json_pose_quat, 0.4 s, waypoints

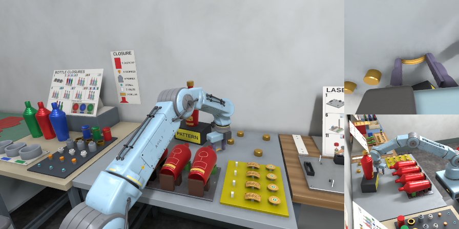R 695 -203 4, 0 0 -100, -73 69 0, 46. Base. Camera -189 -294 500, 88 33 -34, 32 -94 -8
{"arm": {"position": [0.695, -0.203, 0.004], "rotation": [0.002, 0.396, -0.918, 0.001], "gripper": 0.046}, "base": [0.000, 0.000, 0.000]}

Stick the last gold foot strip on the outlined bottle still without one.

{"arm": {"position": [0.692, -0.197, 0.024], "rotation": [0.003, 0.408, -0.913, 0.001], "gripper": 0.036}}
